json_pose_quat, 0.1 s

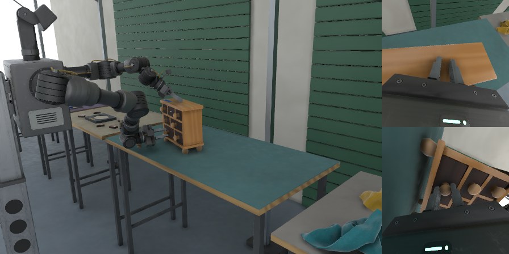R 645 25 75, 100 -9 0, 5 56 83, 25. L 715 -34 257, 70 -33 -63, -43 -90 0, 20. Base. Camera -131 -1437 574, 52 81 -27, 83 -55 -3
{"right": {"position": [0.645, 0.025, 0.075], "rotation": [0.640, 0.359, 0.608, 0.305], "gripper": 0.025}, "left": {"position": [0.715, -0.034, 0.257], "rotation": [0.094, 0.881, -0.197, 0.420], "gripper": 0.020}, "base": [0.000, 0.000, 0.000]}

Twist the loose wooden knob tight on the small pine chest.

{"right": {"position": [0.648, 0.025, 0.073], "rotation": [0.641, 0.355, 0.611, 0.300], "gripper": 0.000}, "left": {"position": [0.717, -0.033, 0.249], "rotation": [0.093, 0.884, -0.199, 0.412]}}
